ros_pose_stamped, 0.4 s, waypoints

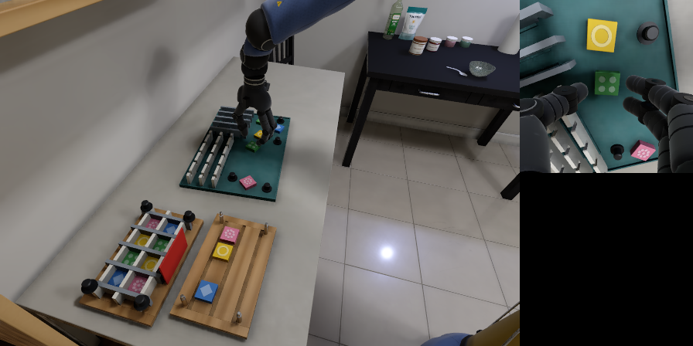R -2 -1097 64, 1 0 -100, -5 100 0, 46, tips 0 -35 177, 15 34 178, -15 34 178. Base. Camera 598 -643 623, -58 -41 -70, -60 80 3
pose: {position: {x: -0.0016, y: -1.0975, z: 0.0644}, orientation: {x: -0.026, y: 1.000, z: 0.002, w: 0.005}}
gripper: {position: 0.0465}
thumb: {thumb_x: 0.0000, thumb_y: -0.0353, thumb_z: 0.1769}
index: {index_x: 0.0152, index_y: 0.0337, index_z: 0.1783}
middle: {middle_x: -0.0152, middle_y: 0.0336, middle_z: 0.1780}
base: {forward: 0.0000, left: 0.0000, turn_left: 0.000}

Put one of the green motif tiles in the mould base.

pose: {position: {x: -0.0004, y: -1.0971, z: 0.0318}, orientation: {x: -0.026, y: 1.000, z: 0.002, w: 0.005}}
gripper: {position: 0.0467}
thumb: {thumb_x: 0.0000, thumb_y: -0.0346, thumb_z: 0.1768}
index: {index_x: 0.0152, index_y: 0.0333, index_z: 0.1782}
middle: {middle_x: -0.0152, middle_y: 0.0333, middle_z: 0.1779}
base: {forward: 0.0000, left: -0.0001, turn_left: -0.001}
